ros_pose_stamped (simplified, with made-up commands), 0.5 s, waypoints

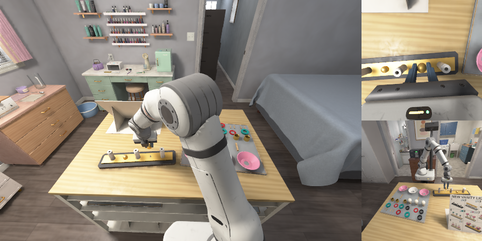R 497 346 934, 27 2 -96, 10 -100 1, 24. Base. Camera 9 153 1514, 78 2 -63, 3 -100 0
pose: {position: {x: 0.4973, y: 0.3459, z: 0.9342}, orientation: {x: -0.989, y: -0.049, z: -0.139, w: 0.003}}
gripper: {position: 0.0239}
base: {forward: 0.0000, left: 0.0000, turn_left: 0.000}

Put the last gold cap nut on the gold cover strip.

pose: {position: {x: 0.4928, y: 0.3490, z: 0.9303}, orientation: {x: -0.989, y: -0.049, z: -0.138, w: 0.004}}
gripper: {position: 0.0160}
